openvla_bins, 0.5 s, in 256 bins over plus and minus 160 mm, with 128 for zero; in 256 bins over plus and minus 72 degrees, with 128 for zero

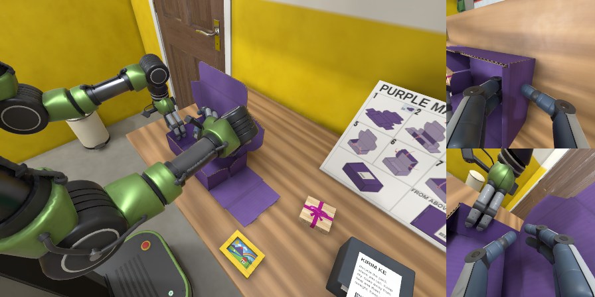R -74 -98 682, -32 -46 83, 53 -81 -25, 13, tips 0 -16 146, 12 14 146, -12 15 146. L -165 -51 763, 37 88 31, -51 -9 85, 12, tips 0 9 141, 12 -20 148, -12 -20 148. Base. Camera 1371, -3 -70 -71

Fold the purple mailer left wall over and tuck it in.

100 109 167 124 151 73 27 128 128 128 128 128 128 128 128 128 128 128 128 128 128 128 0 128 128 128 128 127 128 128 127 128 128 128 128
